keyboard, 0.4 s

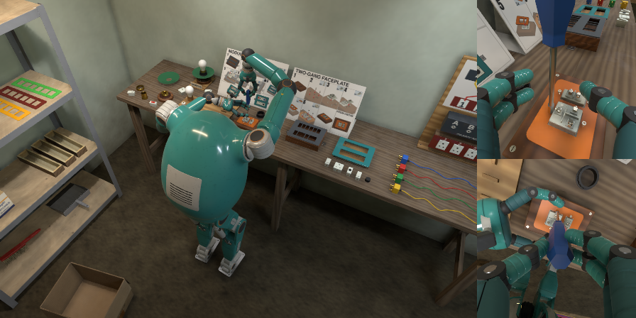R 48 1132 1551, 1 100 1, 100 -1 -7, 15, tips 0 -16 145, 12 17 146, -12 16 146. L 45 1257 1549, 94 33 -11, -12 1 -99, 49, tips 0 34 145, 12 -32 146, -12 -32 146. Base. Camera 2171, 0 73 68, 100 0 0

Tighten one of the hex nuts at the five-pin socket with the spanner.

R> w2 e11 x15
